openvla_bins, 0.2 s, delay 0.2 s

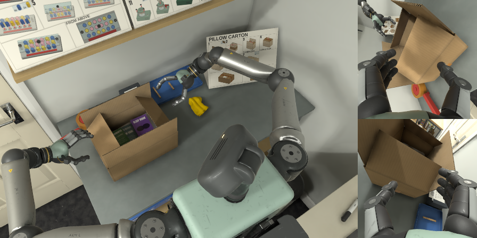R -55 -113 1299, -75 64 18, -66 -74 -10, 88, tips 0 -54 145, 23 52 146, 0 52 147, -23 52 146. L -380 112 1148, 71 -14 69, -16 92 35, 88, tips 0 54 145, 23 -53 146, 0 -52 146, -23 -52 147. Camera 1258, 1 -56 -83

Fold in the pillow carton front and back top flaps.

122 120 137 119 129 130 178 128 128 128 128 128 128 128 128 128 128 128 128 134 140 124 179 121 165 179 128 128 128 128 128 128 128 128 128 128 128 128
